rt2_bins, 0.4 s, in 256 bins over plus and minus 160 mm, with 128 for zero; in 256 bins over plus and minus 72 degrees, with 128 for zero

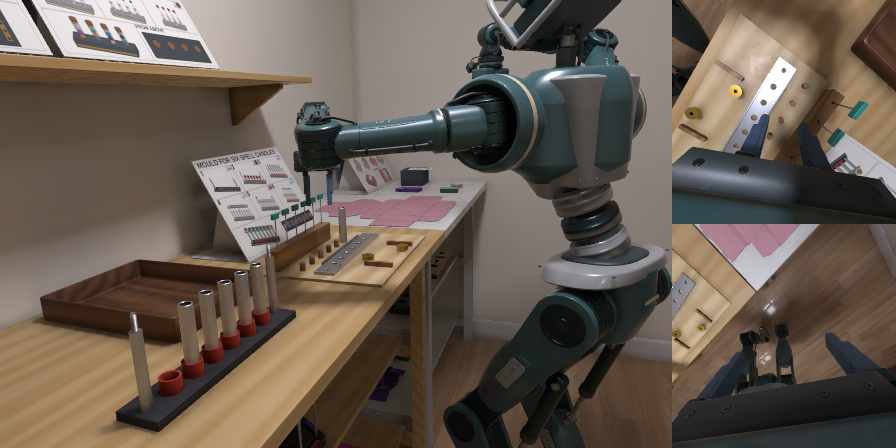R 361 -208 343, 0 0 -100, 0 -100 0, 110. L 451 341 162, -16 13 -98, 61 79 1, 41. Base. Camera -529 1016 377, 78 -58 -23, -60 -80 -5

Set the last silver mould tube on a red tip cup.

0 128 128 128 128 128 128 0 172 64 126 130 131 134 161 128 128 128
